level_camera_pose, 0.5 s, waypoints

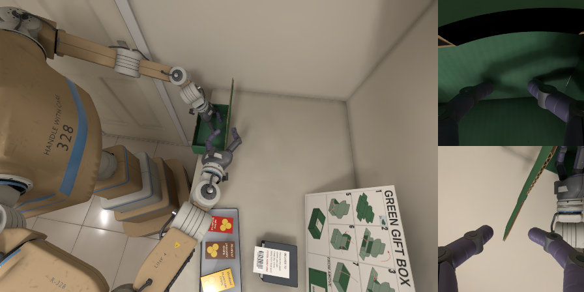R -2 570 306, 23 29 93, -93 35 12, 39, tips 0 -28 146, 0 27 146. L -31 811 473, 43 90 -8, 19 0 98, 38, tips 0 27 146, 0 -28 146. Base. Camera 1670, -4 91 41, 100 4 0
R500643327523529593407535512039t500500500i500500500 L492703368543590492519500598038t500500500i500500500 B500500500

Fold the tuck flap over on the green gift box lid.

R501643336526527593411544512026t500509498i500490498 L491705369542590493520499598041t500504500i500502501
